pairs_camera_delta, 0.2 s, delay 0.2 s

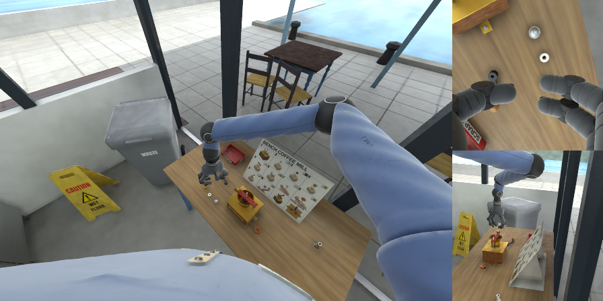R -69 168 916, -2 63 78, -96 21 -19, 26, tips 0 -25 158, 15 23 160, -15 23 160. Camera 955, 0 -64 -77

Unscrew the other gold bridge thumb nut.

position x=+87 y=-11 z=-81 rotation rx=-1.1 ry=+17.9 rz=+21.1 grip=+1 thumb thumb_x=+0 thumb_y=-1 thumb_z=+0 index index_x=+0 index_y=+0 index_z=+0 middle middle_x=+0 middle_y=+0 middle_z=+0
